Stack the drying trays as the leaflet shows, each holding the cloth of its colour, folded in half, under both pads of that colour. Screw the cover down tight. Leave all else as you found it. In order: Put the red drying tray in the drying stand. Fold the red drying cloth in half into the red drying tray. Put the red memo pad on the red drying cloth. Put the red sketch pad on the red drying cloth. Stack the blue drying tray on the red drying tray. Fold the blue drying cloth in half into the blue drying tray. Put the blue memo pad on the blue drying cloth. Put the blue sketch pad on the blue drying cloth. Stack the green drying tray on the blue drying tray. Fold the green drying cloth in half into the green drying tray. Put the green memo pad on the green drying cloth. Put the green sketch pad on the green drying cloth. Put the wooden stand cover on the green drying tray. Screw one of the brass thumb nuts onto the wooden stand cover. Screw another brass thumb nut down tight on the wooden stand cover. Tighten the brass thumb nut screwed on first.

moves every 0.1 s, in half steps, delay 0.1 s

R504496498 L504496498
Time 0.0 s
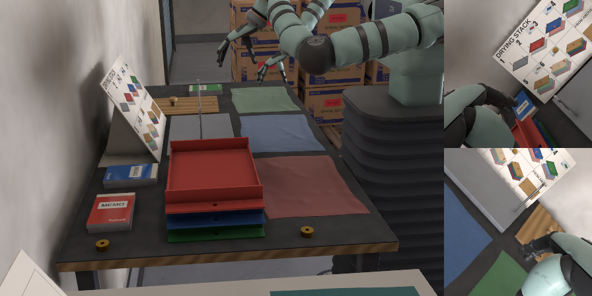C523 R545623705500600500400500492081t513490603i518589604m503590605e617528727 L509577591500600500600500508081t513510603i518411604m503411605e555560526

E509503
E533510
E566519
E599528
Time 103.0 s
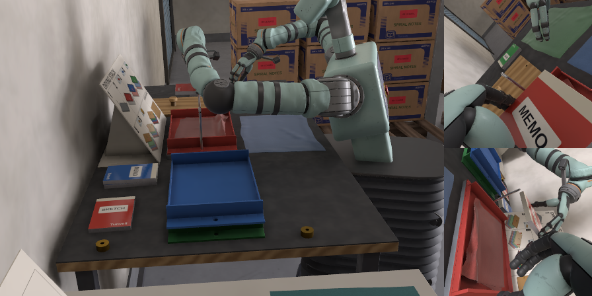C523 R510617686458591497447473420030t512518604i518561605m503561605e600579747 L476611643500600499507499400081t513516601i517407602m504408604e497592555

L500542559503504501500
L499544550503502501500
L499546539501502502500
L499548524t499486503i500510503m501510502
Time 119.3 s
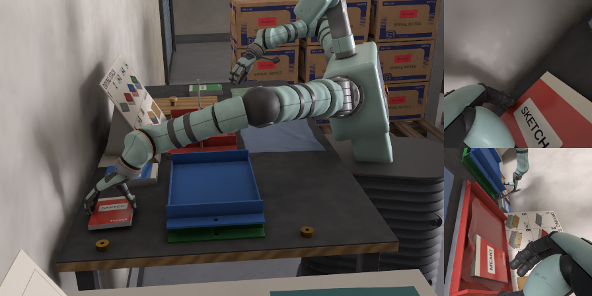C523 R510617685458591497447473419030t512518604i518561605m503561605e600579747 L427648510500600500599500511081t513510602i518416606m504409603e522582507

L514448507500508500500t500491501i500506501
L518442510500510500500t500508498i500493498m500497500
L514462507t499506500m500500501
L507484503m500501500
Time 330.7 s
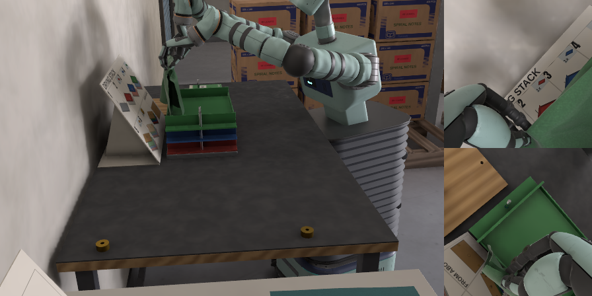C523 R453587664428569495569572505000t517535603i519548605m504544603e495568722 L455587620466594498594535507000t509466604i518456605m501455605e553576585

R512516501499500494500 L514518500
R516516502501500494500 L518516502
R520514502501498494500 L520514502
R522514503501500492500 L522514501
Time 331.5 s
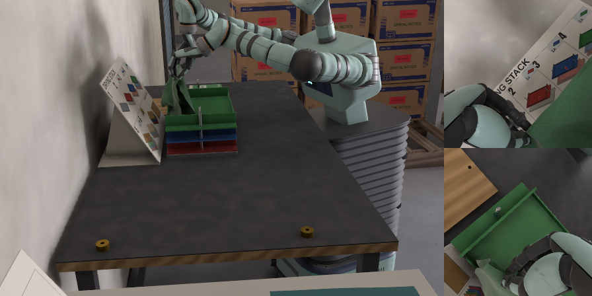C523 R460595664435576496576565506000t517535603i519548605m504544603e494570726 L463596621466594497594534507000t509466604i518456605m501455605e559578578

R528516501499500492500 L530516504
R528516501501500494500 L530516504
R530514504501500494500 L530514504
R530514504501500494500 L530514504
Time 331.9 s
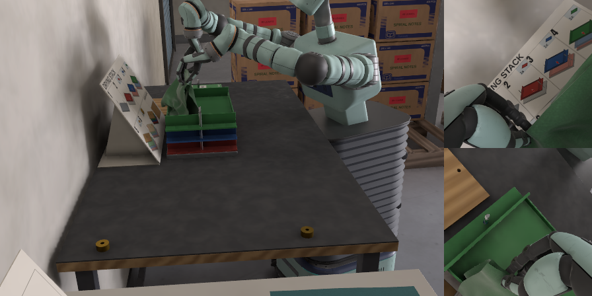C523 R466600664439579495579561506000t517535603i519548605m504544603e493572729 L469600621466594498594534507000t509466604i518456605m501455605e562580575

R528516503501500494500 L530516504
R528516503501500494500 L530518502
R528518503501500492500 L528518501
R528518503501500492500 L528518503
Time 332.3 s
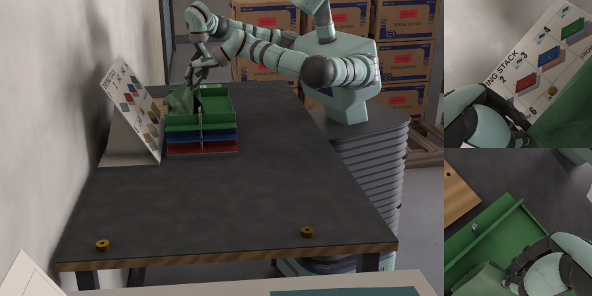C523 R472604665443582496582557506000t517535603i519548605m504544603e492573730 L475604621466594497594534507000t509466604i518456605m501455605e565581572

R528518503499500492500 L530518504
R528520503499500490500 L530520504
R528520503501500490500 L528522503
R528520503501500492500 L528522503
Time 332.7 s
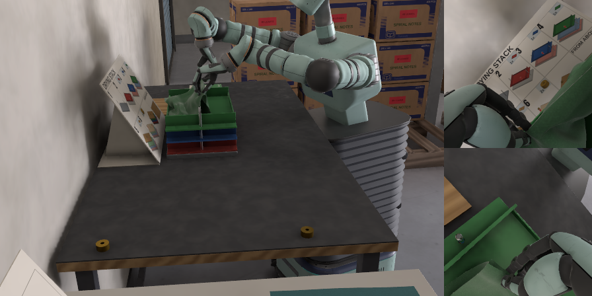C523 R478609665448586496585552506000t517535603i519548605m504544603e491576732 L481609622466594498594534507000t509466604i518456605m501455605e569583569

R528520503501500492500 L528520501
R526520503501500490500 L528520501
R524520503501500490500 L526520503
R524520503499500490500i498479490 L524520503
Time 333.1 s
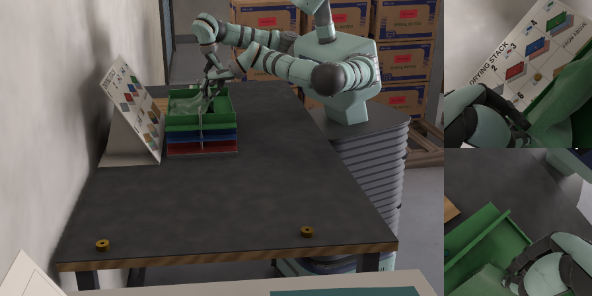C523 R484614666454589497589546506000t517535603i519548605m504544603e491579733 L487614622466594498594534507000t509466604i518456605m501455605e571586566

R524518503499500490500 L524520503
R522518503501500492500 L524520503
R522518503501500492500 L524518503
R522518503501500490500 L522516503
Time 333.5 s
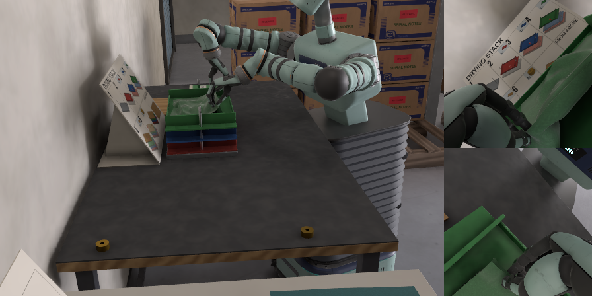C523 R489619666460592497591540506000t516535603i516549605m504543603e490582734 L492619622466594497594534507000t509466604i518456605m501455605e574588565

R520516502499500488500 L520516502
R516514502499500490500 L520516502
R514512504501500490500 L516512504
R512510503501500492500 L514510504
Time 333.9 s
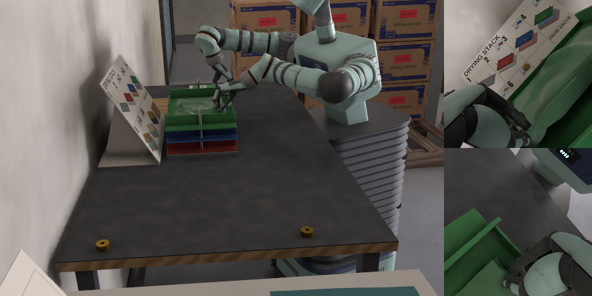C523 R493623666467594497594533507000t516535603i516549605m504543603e489585734 L496624623466594498594534507000t509466604i518456605m501455605e575590564

R508506501501500494500 L510506501
R506502501 L506502501
R504500502500500498500 L504500502
hold
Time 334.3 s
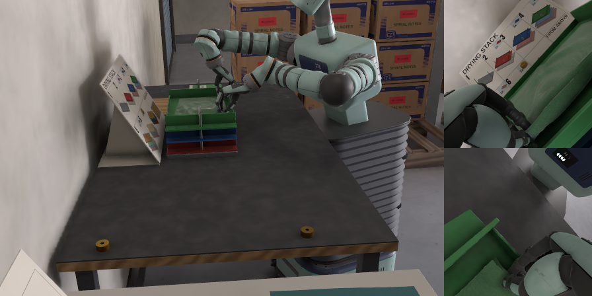C523 R494625666471596498596529507000t516535603i516549605m504543603e489586734 L497625623466594498594534507000t509466604i518456605m501455605e576590563

hold
hold
Rt501525487i500480491m500495498 Lt507471485i498519490m503510495
R502496500t499513495i501488496m499500500 Lt505483493i499511495m503505498
R502494500500500502500t497497500i501500499m499507501 L502494500t504501499i500496499m502496500
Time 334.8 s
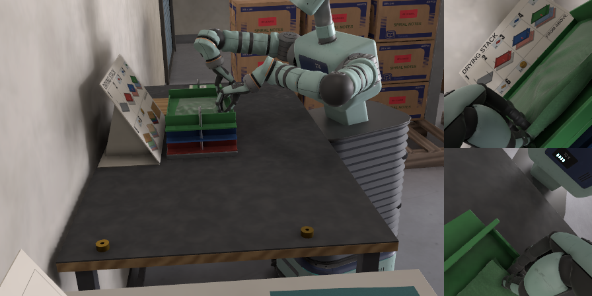C523 R494625667472596498596528507000t516535603i518548605m504544604e489586734 L497625623466594498594534507000t510466604i518456605m502454605e576591563

R504492502t496494501i500501500m499506502 Lt503503501i499496500m501498500
R504490502500500502500t496488501i500507500m500510501 L502492502t503509501i499490500m501493500
R502492502500500504500t498492501i500504501m500504501e500504498 L502490502t501507501i499494500m500497500
R502492502500502504500t499492500i500507500m500507500e500504500 L502490502t500509500i500492500m500493500
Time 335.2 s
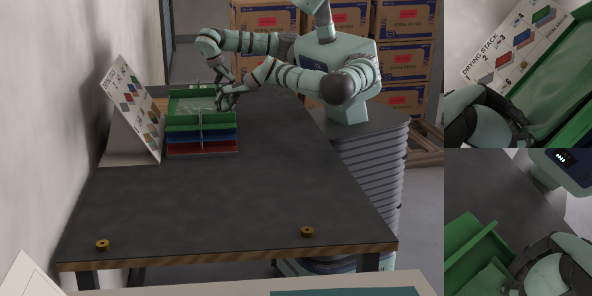C523 R494624667470595498595530507014t512526604i518553605m503552605e489586734 L497624623466594498594534507012t513473605i518448605m504449605e576590563

R502492500t500498500i500502500m500504500e500502498 L504490502t500502500i500498500m500498500
R502490500500504502500t500496500i500504500m500505500 L504490500t500505500i500495500m500494500
R504486500500506504500 L504488500t500502500i500498500m500497500
R506484503500508504500t500497500i500503500m500503500 L506484503t500504500i500496500m500496500
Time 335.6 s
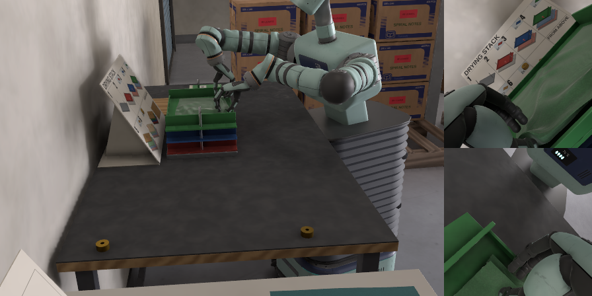C523 R495622666467595499594533504023t512522604i518557605m503558605e489585734 L498623623466594498594534507022t513478605i517443605m503443605e576589563

R508480503500510502500t500497500i500502500 L510478503
R508474501500514502500i500503500m500502500 L510474501t500503500m500498500
R508472501500516502500t501497500m500502500 L510470501
R508470503500518502500t501497500i500503500m500503500 L512470499500504500500
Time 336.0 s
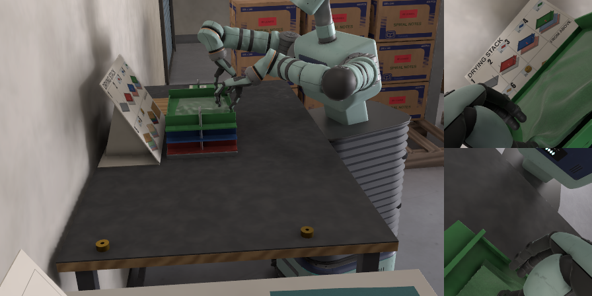C523 R496617667466594502594534494029t512519604i518560605m503560605e490581735 L500618623466594498594534507027t513481604i518441605m503441605e578586563

R505468505500522502500t500497500 L512468497500508500500
R503468506500526502500t500496500i500503500m500503500 L513468495500510500500
R501468508500528500500 L513470493498512500500
R501468510500530500500t500496500i500504500m500503500 L511468491500514500500
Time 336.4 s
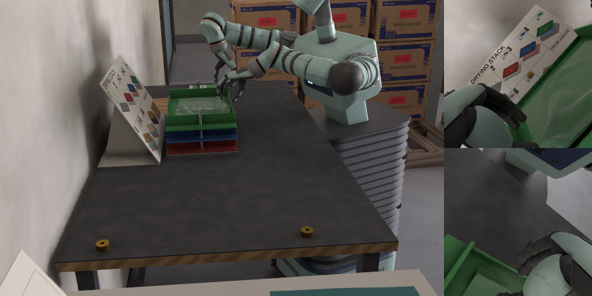C523 R496611668466594509591535476036t513515604i518563605m503564605e491576737 L502611622466594500594534500028t513481604i518441605m503441605e583582561

R499466512500530500500t500498500 L511468491500514500500
R499466510500530500500t500496500i500504500m500504500 L511470491500516500500
R499468510500530500500 L511470491500516500500
R499472510500526500500 L509472491500514500500e525486495
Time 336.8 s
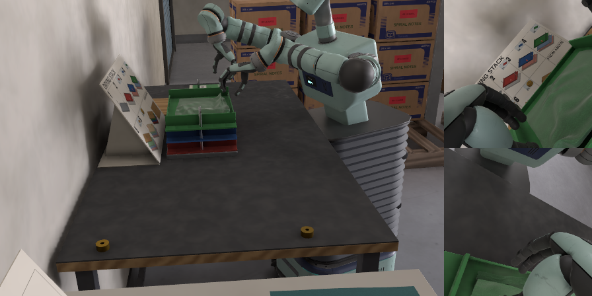C523 R496604670469594516583535456044t513511604i518567605m503568605e493571741 L504605620466594504593534489028t513481604i518441605m503441605e589580559

R501476508500522500500 L509476493500510500500
R501480506500516500500 L506482497500508500500
R499486506500510500500 L504488498
R500494504500506500500 L502494500500502500500
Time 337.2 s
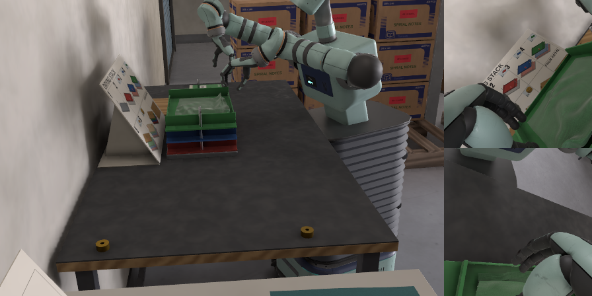C523 R495600672471594520576535446045t512510604i518568605m503568605e494568743 L505602618467594506593534483028t513481604i518441605m503441605e593578559

L502496502
hold
hold
Rt500499500i500503500
Rt500489501i500514498m500507500
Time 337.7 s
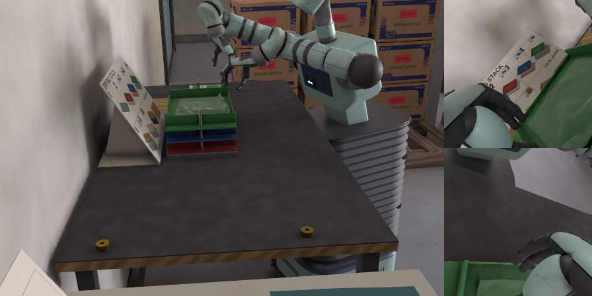C523 R495600672472594521576535445046t512510604i518569605m503568605e494568743 L505602619467594506593534483028t513481604i518441605m503441605e593578559

Rt499475497i500527494m500517498
Rt500466489i500534487m500532491
Rt499471486i499525489m500531489
Rt499482488i500516490
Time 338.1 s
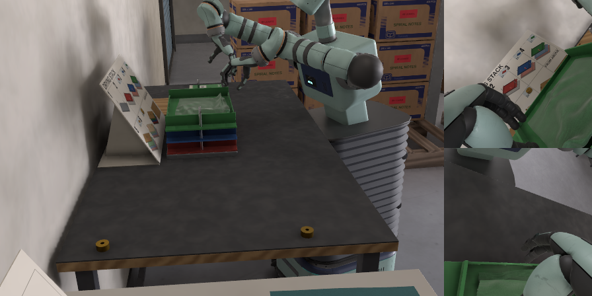C523 R495600672472594521576535445081t512477597i518603595m503598598e494568743 L505602619467594506593534483028t513481604i518441605m503441605e593578559

Rt501492493m500513492
Rt501497496
Ri500501499
R501496506498502500500t500500499m501500500 L504498500500502500500
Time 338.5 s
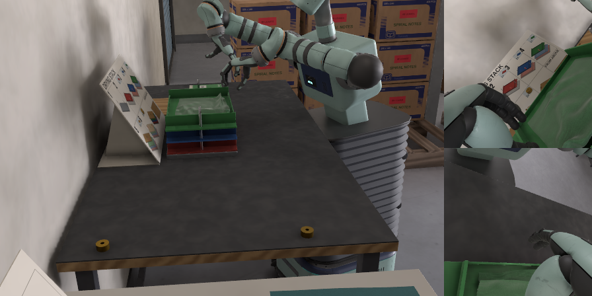C523 R495600672472594521576535445081t512469589i518610590m503611591e494568743 L505602619467594506593534483028t513481604i518441605m503441605e593578559

R498496516496504500500i500499500 L508498497498504500500
R494498532494508499500t500501501i500499501 L513496493496510500500
R488498547490514499500t500504503i500497502m500499500 L519496492492516497500
R485498563486520498500t500500501i500501500m499500500 L526496487491520495500
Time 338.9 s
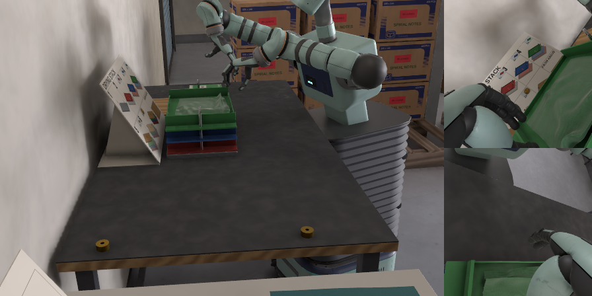C523 R494600678473595518572532439081t512471590i518608591m504609591e495569752 L508602617468595506591532475028t513481604i518441605m503441605e597578558

R481500574484524496500t500503503i500498501m500499501 L528496483489524495500
R478500580482526496500t500500501m500499502 L530496483489526495500
R478500580482526496500t500502501i500498501m500499500 L532498482489526493500
R478500580482526496500t500505503i500496503m500498501 L533498480489526493500
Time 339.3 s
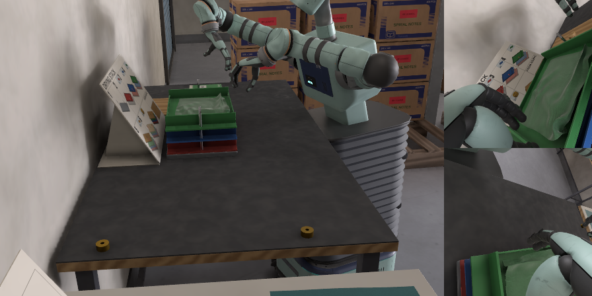C523 R489601694478597509559521422081t512472592i518607592m503608593e502573773 L514602613474596503586525455028t513481604i518441605m503441605e604577557

R478500580482526496500t501500500i500502499m500499500 L533496480489526495500
R480502580484524496500t500502502i500499501m500498502 L530496481489526495500
R480506580486524496500t500498500m500499502 L526498483491524495500
R480512582490522497500t500501500m500500501 L522500484493520495500
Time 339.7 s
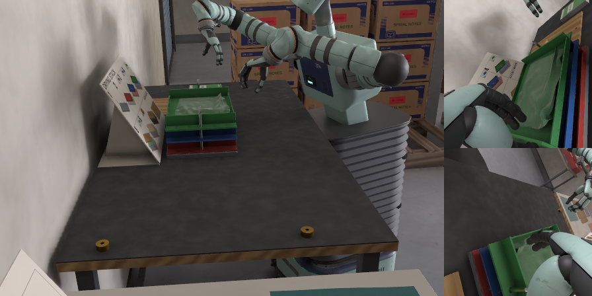C523 R484602712482598500543508410081t513475594i518606593m503607594e516575791 L521602609478597500576518438028t513481604i518441605m503441605e610577557

R480516582494520497500t500505503i500495503m500498501 L518502486493516495500
R480522584496520498500t500500499i500501499m500499500 L514502486496512498500
R482526584496518498500t500502502i500499501m500498501 L512502487498510498500
R484526585498516498500t500498499m500499502e547500526 L509502489498510498500
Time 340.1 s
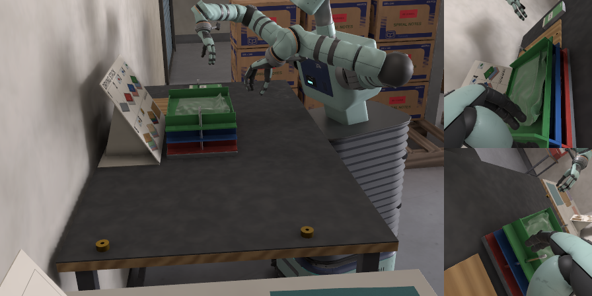C523 R479608730484599498530503405081t513476595i518604594m503605595e531572800 L524603605480598499570514430028t513481604i518441605m503441605e612577557

R482526586500518498500t500499500i500500501m500499501e538510523 L509502489496510498500
R482526584500518500500t500506503i500495502m500497501e532514518 L509502489496508498500
R484528585498516498500t500501500i500499501m500499501e528514515 L509502489498508498500
R487530579498514498500t500504502i500497501m500497501e521516513 L509502489498508498500
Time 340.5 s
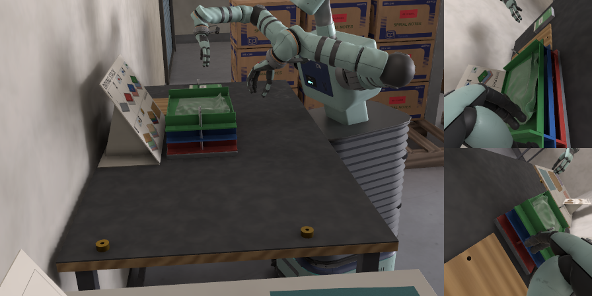C523 R475614749486599498517500401081t513479597i518601596m503603596e539575805 L526604603481598499565511425028t513481604i518441605m503441605e613578557

R489530573500512498500t500498499i500502499m500501500e517514510 L507500491498506498500
R496532566502510498500t500502501i500499500m500499500e513512508 L505500495
R501534559502508500500t500497498i500502499m500501500e513514508 L504498497500502500500
R504536555500506500500i500501501e513514508
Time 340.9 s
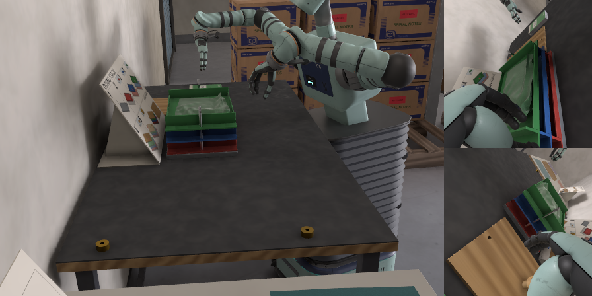C523 R473622764487599499509500400081t513479597i518602596m503603597e544578807 L526604602482598499562510422028t513481604i518441605m503441605e613578557

R504536553t500497499e507512505 L502498500
R504534549500502498500e506510503
R505530541502504498500i500499500e504510502
R504522531502504500500e504508502
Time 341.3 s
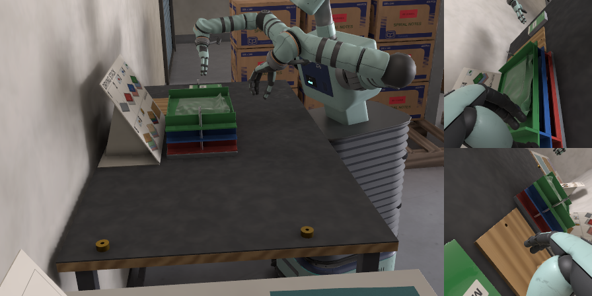C523 R474631775488599499506499400081t513476596i518602596m503603597e546581809 L526604602482598499562510422028t513481604i518441605m503441605e613578557

R503514523e500506502
R503506512
hold
hold
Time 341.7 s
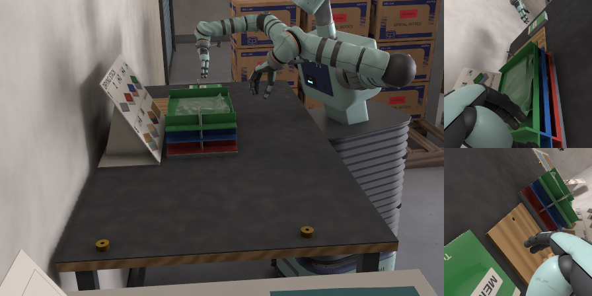C523 R474633778488599499506499400081t513476596i518602596m503603597e547582809 L526604602482598499562510422028t513481604i518441605m503441605e613578557

R502496498
hold
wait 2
L504498498
R502496498
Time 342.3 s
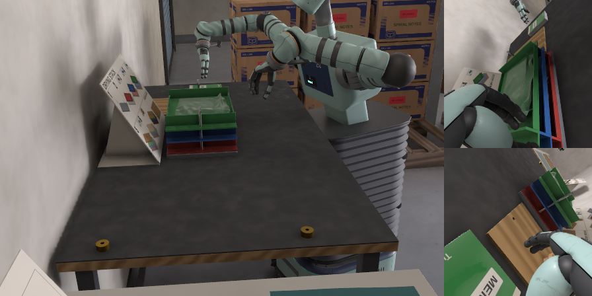C523 R474633778488599499506500400081t513476596i518602596m503603597e547582809 L526604602482598499562510422028t513481604i518441605m503441605e613578557

hold
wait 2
R502498500
R504502500
R504506500
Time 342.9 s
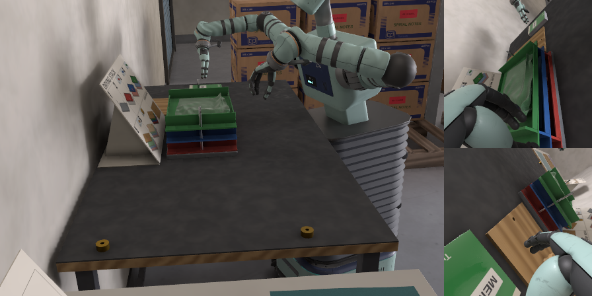C523 R474634778488599499506500400081t513476596i518602596m503603597e547582809 L527604602482598499562510422028t513481604i518441605m503441605e614578557

R504506500
R504506500
R506508501
R506508499
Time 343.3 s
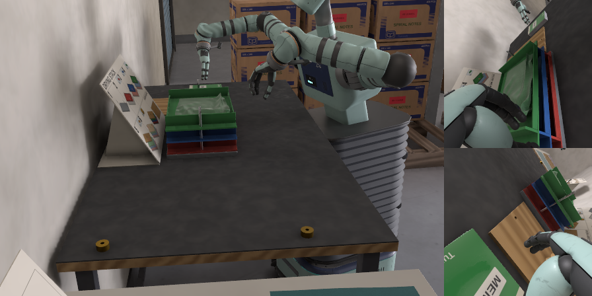C523 R475636778488599499506500400081t513476596i518602596m503603597e547582809 L526604602482598499562510422028t513481604i518441605m503441605e613578557

R504508498
R504508500
R504508500
R504508500
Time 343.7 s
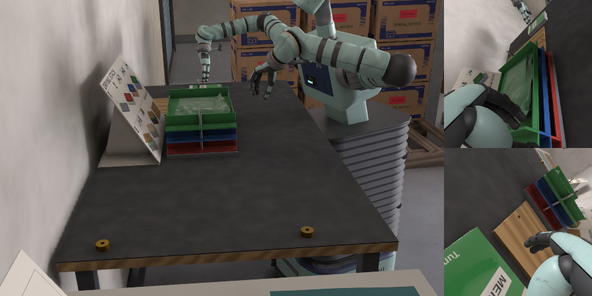C523 R475638778488599499506500400081t513476596i518602596m503603597e547582809 L526604602482598499562510422028t513481604i518441605m503441605e613578557

R504506500
R504506500
R504508500
R502508500500502500500
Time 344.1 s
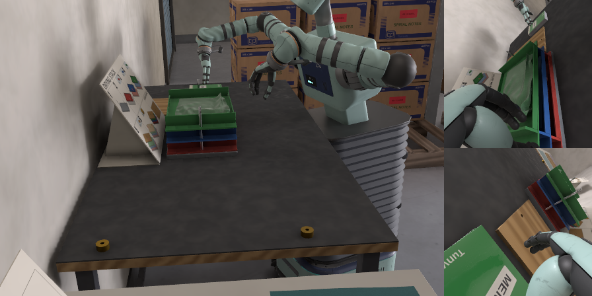C523 R476641779488599499506500400081t513476596i518602596m503603597e547582809 L527604602482598499562510422028t513481604i518441605m503441605e613578557

R502508498
R504508498500500500500
R504506500
R502506500
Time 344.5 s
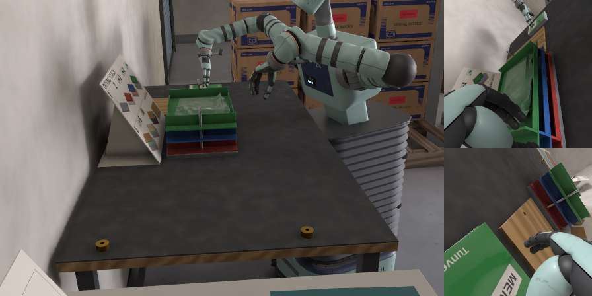C523 R476643778488599499505500400081t513476596i518602596m503603597e547582809 L526604602482598499562510422028t513481604i518441605m503441605e613578557

R502508500
R502508500
R502508498
R502508498
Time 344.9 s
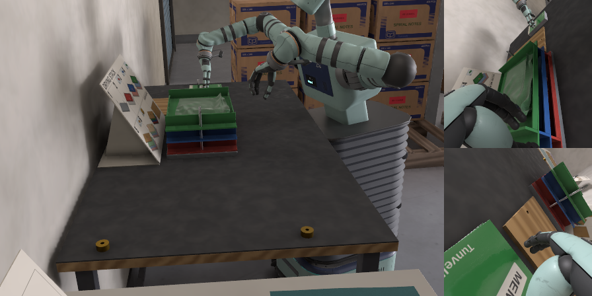C523 R476646779488599499505500400081t513476596i518602596m503603597e546582809 L526604602482598499562510422028t513481604i518441605m503441605e613578557

R502508500
R502506500
R502506500
R502506500
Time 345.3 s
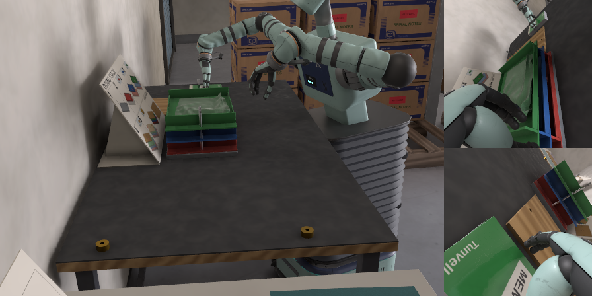C523 R476648778488599499505500400081t513476596i518602596m503603597e545582809 L526604602482598499562510422028t513481604i518441605m503441605e614578557

R502504498
R502502498
hold
hold
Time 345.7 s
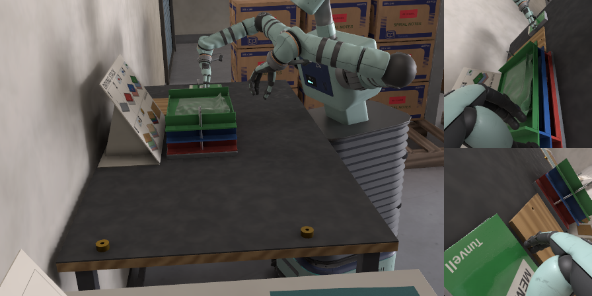C523 R476650778488599499505500400081t513476596i518602596m503603597e545582809 L526604602482598499562510422028t513481604i518441605m503441605e614578557

hold
Rt500505503i500496503m500495504
Rt500505502i500497501m500498500
Rt500501500i500498501m500498501
Rt500502501i500499500m500499500
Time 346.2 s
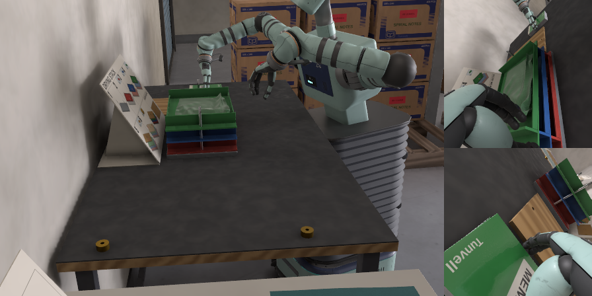C523 R476650778488599499505500400081t513479597i518599598m503601598e545582809 L526604602482598499562510422028t513481604i518441605m503441605e614578557

Rt500507503i500494503m500496502
Rt501515506i500489505m500493503
Rt501518506i500487505m500492502
Rt500511504i500493503m500496501
Ri500492503m500498501
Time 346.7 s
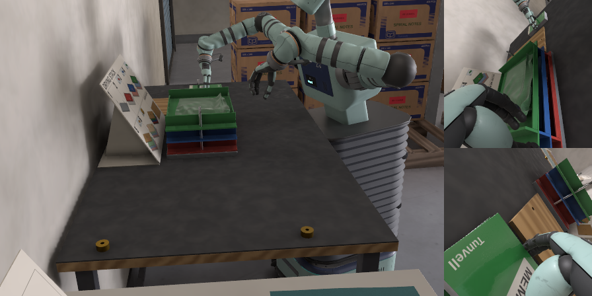C523 R476650779488599499505500400081t513485600i518594600m504595600e545582809 L527604602482598499562510422028t513481604i518441605m503441605e613578557

Rt501516504i499488503m500496501
Rt501518504
Rt501520504i499485504m500493502
Rt500520504i500485505m500492503
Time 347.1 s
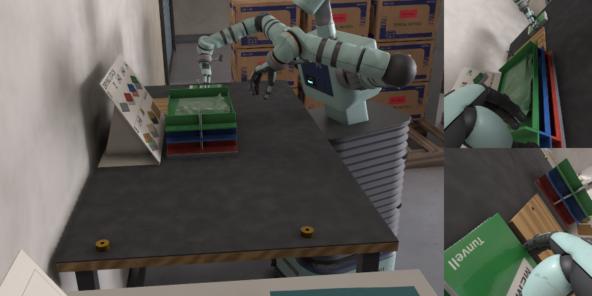C523 R476650778488599499505500400081t513486601i517594600m503594601e545582809 L527604601482598499562510422028t513481604i518441605m503441605e613578557

hold
hold
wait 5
R502496500
R502494500
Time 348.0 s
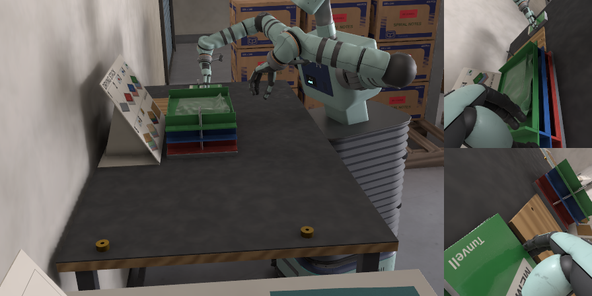C523 R476650778488599499505499400081t513486601i518594601m503594602e545582809 L527604602482598499562510422028t513481604i518441605m503441605e613578557

R502492500
R502488500
R502482498
R504480498
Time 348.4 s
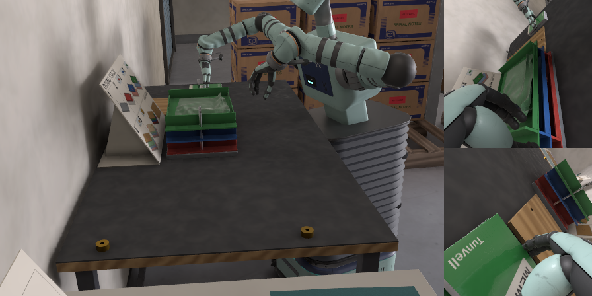C523 R476648778488599499505500400081t513487601i518594601m504594602e546582809 L526604602482598499562510422028t513481604i518441605m503441605e614578557

R504480500
R502482500
R502484498
R502486498
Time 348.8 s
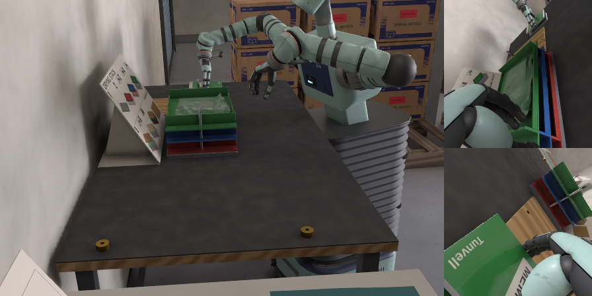C523 R476645778488599499505500400081t513487602i518595601m504595602e547582809 L526604602482598499562510422028t513481604i518441605m503441605e614578557

R502488500
R502490500t499518503i499483504
hold
hold
